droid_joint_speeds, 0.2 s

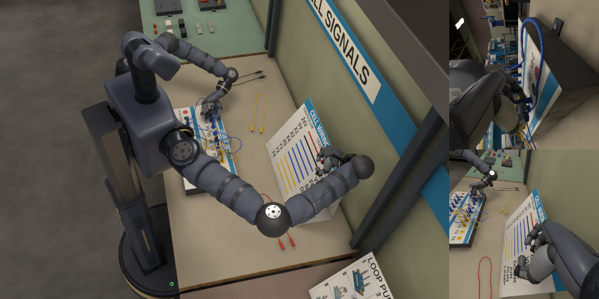R joints 109 77 -106 81 -43 83 143, 461 -402 291, -34 31 -89, 67 74 0, 12, tips 18 27 107, 17 66 108, 6 43 75, -10 41 66, -21 39 59. L joints 71 41 -101 83 -44 95 -1, 364 145 62, -32 -72 -62, 94 -33 -9, 0, tips 13 -36 105, 18 -57 109, 7 -45 62, -10 -43 56, -22 -42 51. Torso joints 749. Base. Camera -223 -896 1385, 33 52 -79, 85 -52 1

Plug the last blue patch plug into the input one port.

[-0.01, -0.01, 0.00, -0.02, 0.00, 0.00, -0.01, 0.88, 0.000, 0.000, 0.000, 0.000, 0.000, 0.000, 0.000, 0.000, 0.000, 0.000, 0.000, 0.000, 0.000, 0.000, 0.000, -0.03, 0.04, 0.03, 0.03, -0.04, -0.05, -0.11, 1.00, 0.000, 0.000, 0.000, 0.000, 0.000, 0.000, 0.000, 0.000, 0.000, 0.000, 0.000, 0.000, 0.000, 0.000, 0.000, 0.000, 0.000, 0.000, 0.00]
